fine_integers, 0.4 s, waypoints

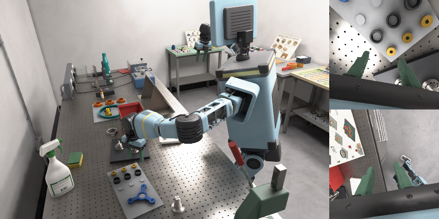R 367 -250 365, 18 -1 -98, -69 -72 -12, 41. L 418 536 78, 1 0 -100, 100 -4 1, 62. Base. Camera -186 1297 833, 43 -78 -46, -89 -46 -5
36741,-25022,36505,-28444,11597,-2729,4134,41760,53638,7831,22567,21786,111,6210,0,0,0

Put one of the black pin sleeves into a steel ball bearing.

36757,-25038,36514,-28409,11746,-2773,4134,39203,56816,6431,22566,21803,115,6210,-1,11,-7
